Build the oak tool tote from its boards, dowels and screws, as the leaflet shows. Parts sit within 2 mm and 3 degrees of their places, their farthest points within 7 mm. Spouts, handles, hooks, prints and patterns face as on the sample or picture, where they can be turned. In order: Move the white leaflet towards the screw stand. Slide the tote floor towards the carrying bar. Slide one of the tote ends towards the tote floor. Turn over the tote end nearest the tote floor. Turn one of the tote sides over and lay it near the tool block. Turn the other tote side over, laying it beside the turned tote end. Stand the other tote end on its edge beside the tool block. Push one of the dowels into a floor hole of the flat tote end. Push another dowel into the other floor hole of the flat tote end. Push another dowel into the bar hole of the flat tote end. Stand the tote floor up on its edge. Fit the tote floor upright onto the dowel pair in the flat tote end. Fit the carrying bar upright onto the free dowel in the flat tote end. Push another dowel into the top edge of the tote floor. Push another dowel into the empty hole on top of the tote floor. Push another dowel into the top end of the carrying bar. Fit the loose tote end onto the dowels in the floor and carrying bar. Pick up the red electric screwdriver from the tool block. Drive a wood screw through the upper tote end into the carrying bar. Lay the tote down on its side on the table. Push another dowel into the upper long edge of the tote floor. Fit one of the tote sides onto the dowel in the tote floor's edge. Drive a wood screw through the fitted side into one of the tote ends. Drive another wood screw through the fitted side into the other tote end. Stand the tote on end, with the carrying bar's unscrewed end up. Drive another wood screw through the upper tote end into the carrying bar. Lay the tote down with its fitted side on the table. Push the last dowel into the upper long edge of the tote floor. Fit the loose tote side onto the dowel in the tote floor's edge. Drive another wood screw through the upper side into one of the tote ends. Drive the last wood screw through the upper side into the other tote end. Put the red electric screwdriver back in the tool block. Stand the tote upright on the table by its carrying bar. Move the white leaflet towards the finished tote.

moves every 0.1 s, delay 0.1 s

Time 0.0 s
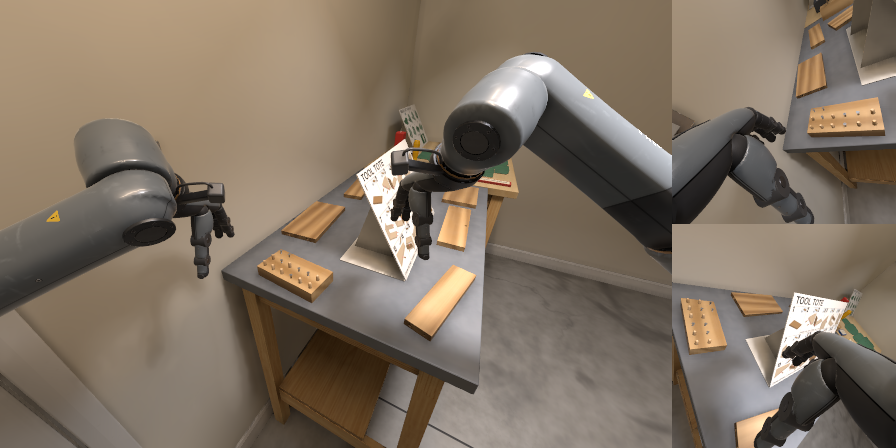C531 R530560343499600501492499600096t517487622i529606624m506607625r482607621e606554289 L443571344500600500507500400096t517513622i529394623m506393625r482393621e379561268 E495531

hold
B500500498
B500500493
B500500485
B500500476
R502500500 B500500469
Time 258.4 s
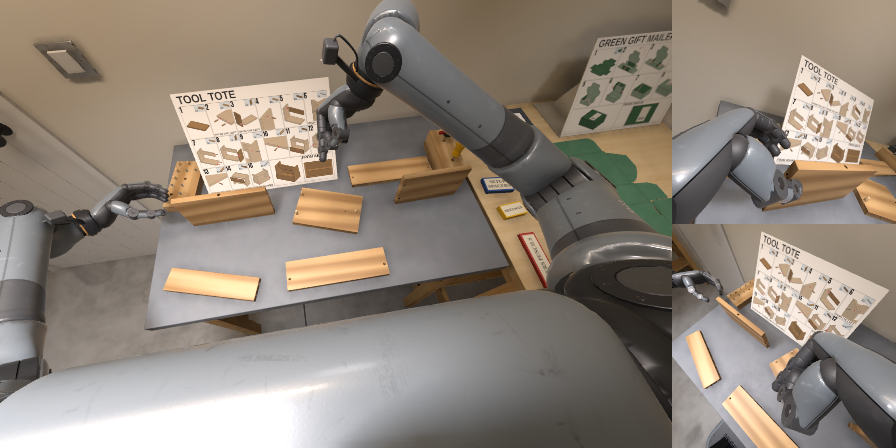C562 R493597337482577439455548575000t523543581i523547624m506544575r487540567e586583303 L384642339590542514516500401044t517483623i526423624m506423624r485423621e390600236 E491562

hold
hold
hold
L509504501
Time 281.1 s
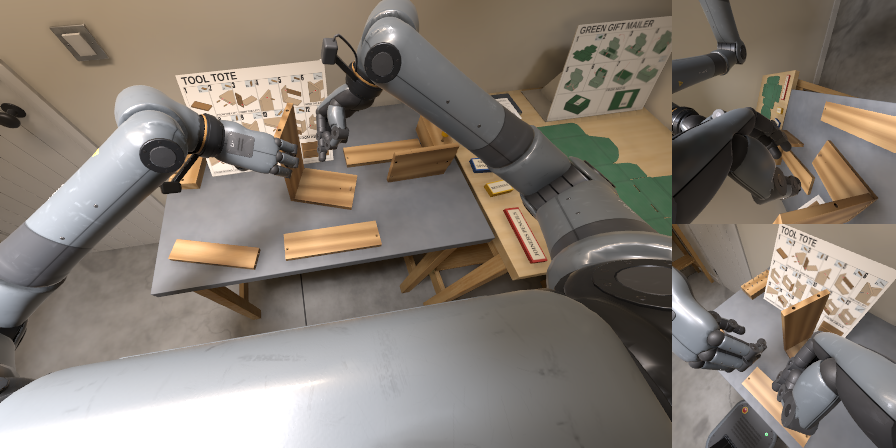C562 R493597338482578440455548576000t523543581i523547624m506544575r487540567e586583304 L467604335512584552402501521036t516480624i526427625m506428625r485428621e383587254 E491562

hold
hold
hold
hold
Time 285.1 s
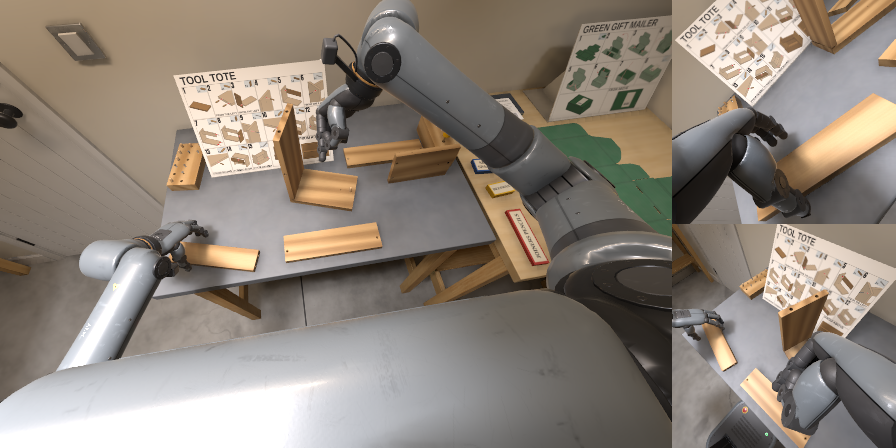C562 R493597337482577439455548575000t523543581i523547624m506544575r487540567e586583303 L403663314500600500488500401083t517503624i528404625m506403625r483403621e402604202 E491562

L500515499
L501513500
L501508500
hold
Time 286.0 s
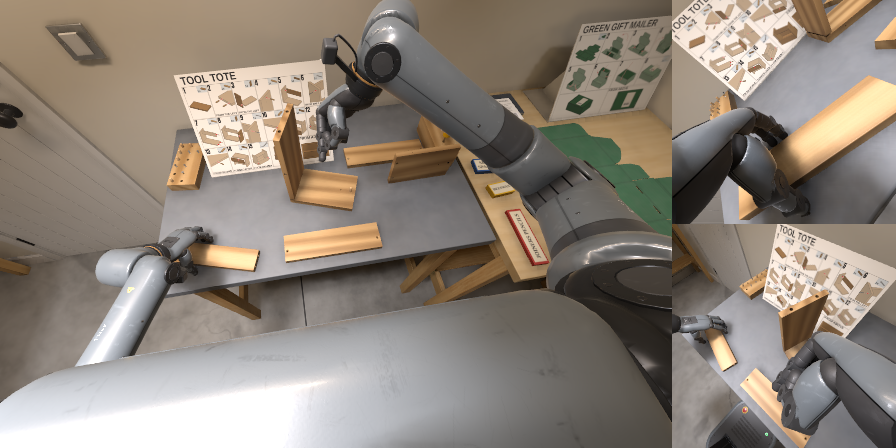C562 R493597337482577439455548575000t523543581i523547624m506544575r487540567e586583303 L403670314500600501487501401078t517501624i528407625m506406625r483407621e404606203 E491562

Lt500491500i499510500m500512500r501512500
Lt500491500i499511500m500512500r500499500
Lt499496500i499509500m500505500
Lt500486499i500506499m500502499r500502500
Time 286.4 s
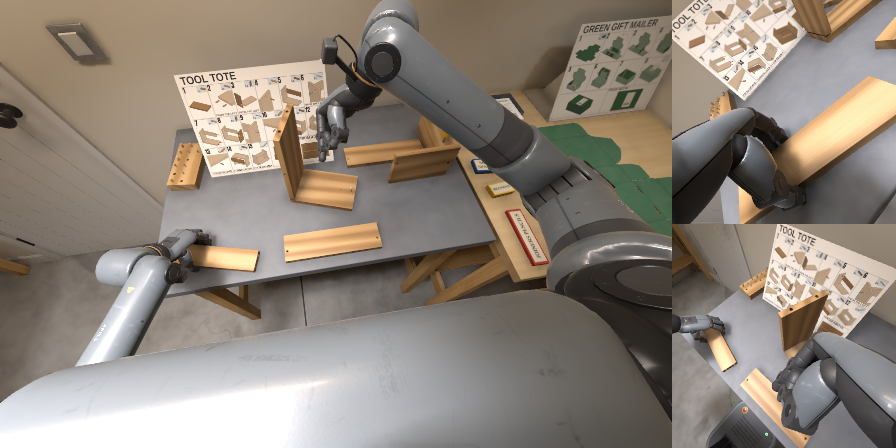C563 R493597337482577439455548575000t523543581i523547624m506544575r487540567e586583303 L403670314500600501487501401058t517493624i527418625m506419625r484416621e404606203 E491562

Lt502467495i499513498m500506498
Lt504453488i498522496m500511497r500507500
Lt504456489m500513497r500506499
Lt505455487i498528494m500518496r500507499
hold
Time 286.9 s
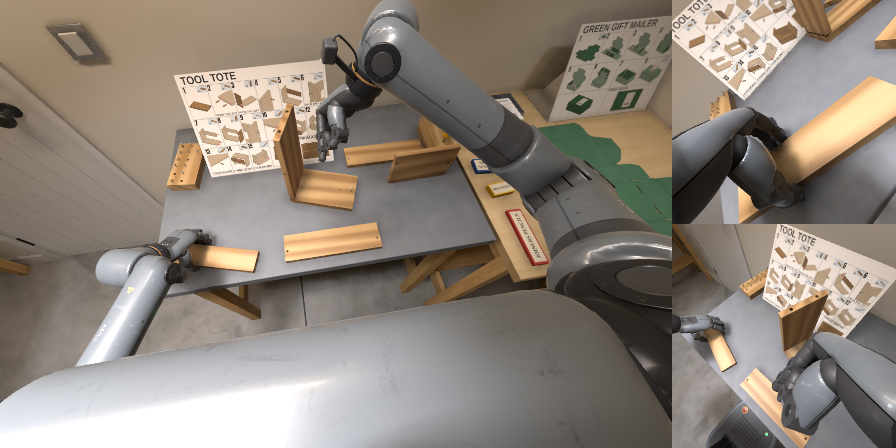C562 R493597337482577439455548575000t523543581i523547624m506544575r487540567e586583303 L403671314500600501487501401056t516490624i527418625m506417625r484417621e404606203 E491562

hold
Li498527494m500517496
hold
L500497500t504459490i498524496m500515497
L500493500t504461491i498523496r500505500
L500487500t504463491i498522496m500514497
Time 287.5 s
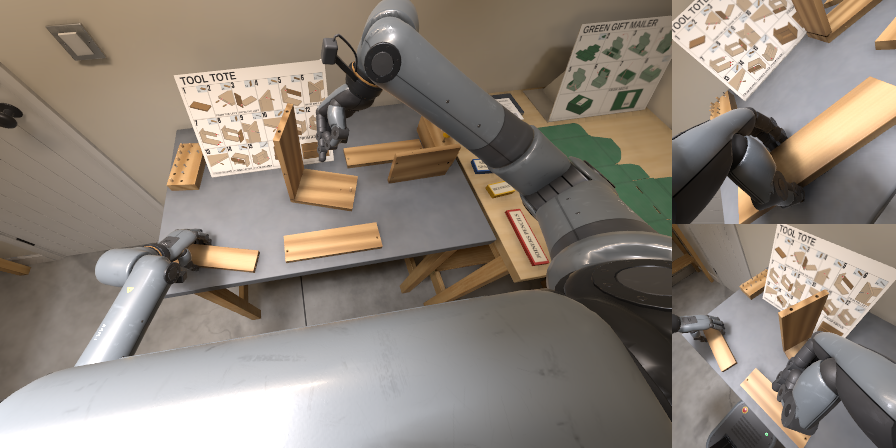C563 R493597337482577439455548575000t523543581i523547624m506544575r487540567e586583303 L403670314500600501487501401056t517490624i527418625m506418625r484418621e404606203 E491562

L500480500t504464492i498521496
L500474500m500513497
L500474500
L500481500
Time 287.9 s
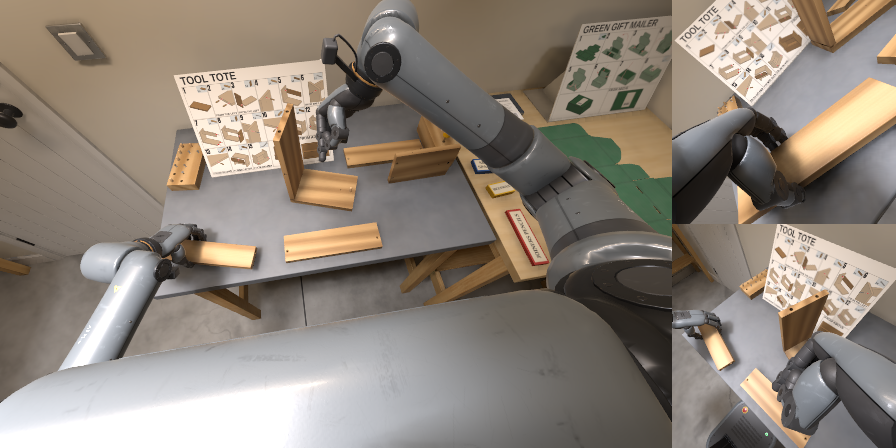C563 R493597337482577439455548575000t523543581i523547624m506544575r487540567e586583303 L403661314500600501487501401056t517490624i527418625m506418625r484419621e402604201 E491562

L500491500
L500498500t503462491i498522496m500514497
hold
hold
R500488500 L510494502504503502500
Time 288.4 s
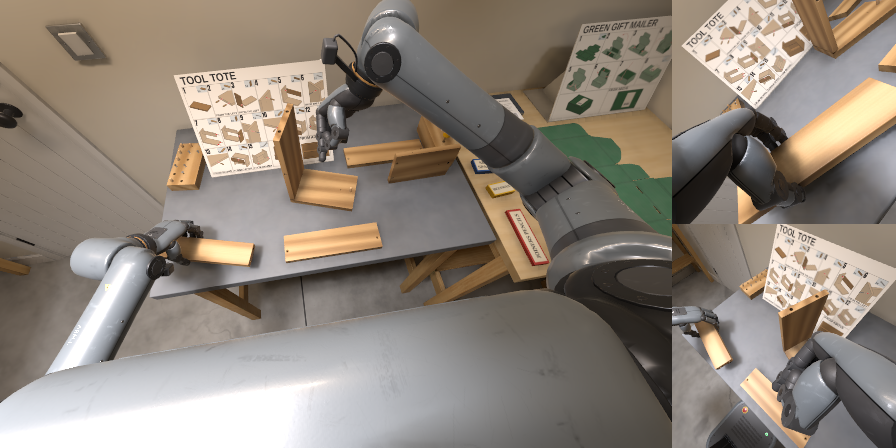C563 R493597337482577439455548575000t523543581i523547624m506544575r487540567e586583303 L403658314500600501487501401056t517490624i527418625m506418625r484419621e401603201 E491562

R500475500 L521489505508505505500
R501465500 L530485507511507507500
R501462500 L534482508513509509500
R500466500 L536482509514510509500
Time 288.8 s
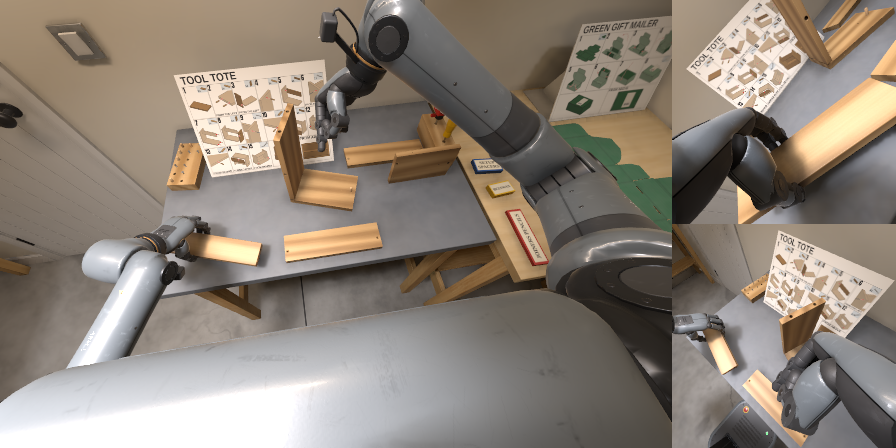C563 R493589337482578440455548575000t523543581i523547624m506544575r487540567e585579306 L410654316494599511480510402056t517490624i527418625m506418625r484419621e404604199 E491562

R500475500e499483509 L536482509514510509500
R500486500e502487505 L535482509514510509500
L535483509513509509500
L536483509513509508500
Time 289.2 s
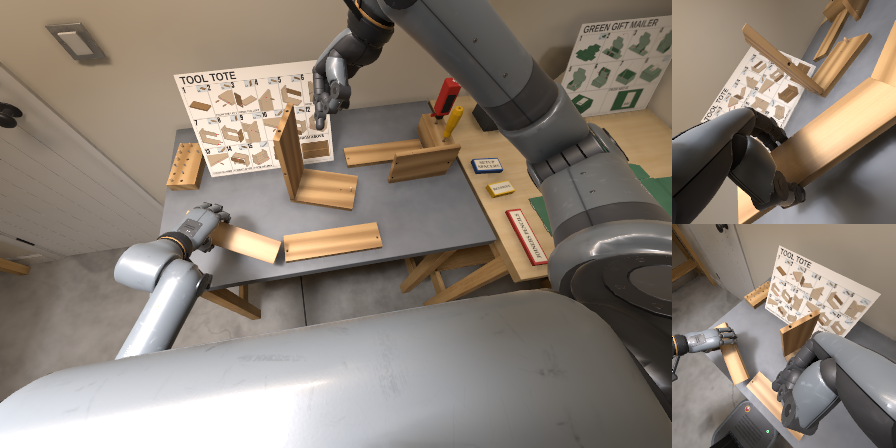C563 R493577337482578440455548575000t523543581i523547624m506544575r487540567e584573310 L424646321483593533464526410056t517491624i527418625m506418625r484419621e412607196 E491562

L536483509514510508500
L535483509514510509500
L535483509514510509500
L535483509514510509500
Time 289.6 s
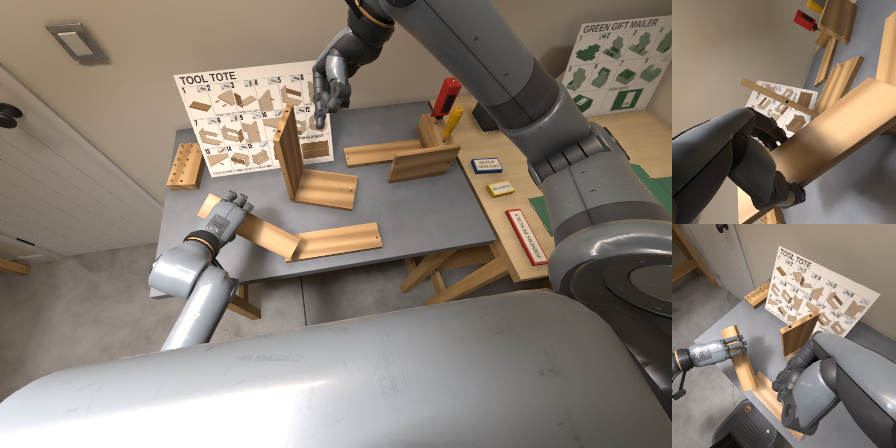C563 R493577337482578439455548575000t523543581i523547624m506544575r487540567e584573310 L439638325477581554449537422056t517491624i527418625m506418625r484419621e420611195 E491562

L534484509514510508500
L534484509514509508500
L535483509514509509500
L535483509514510509500
